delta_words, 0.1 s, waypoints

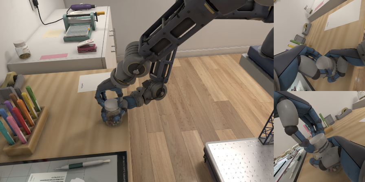R -110 480 470, -35 10 -93, -94 0 35, 30, tips 13 18 103, 18 62 104, 3 59 104, -10 64 102. L -104 436 499, -3 100 -4, 91 1 -42, 41, tips 14 -10 105, 16 -63 105, 2 -64 105, -11 -58 102. Camera 527, -2 62 79, 100 4 0

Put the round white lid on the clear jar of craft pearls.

R down 1 tipaway 0 close 14t502533488i498478495m500489495r501492499 L right 1 down 2 tipaway 1 cw 32 close 14t501455483i501525492m501517494r501505499
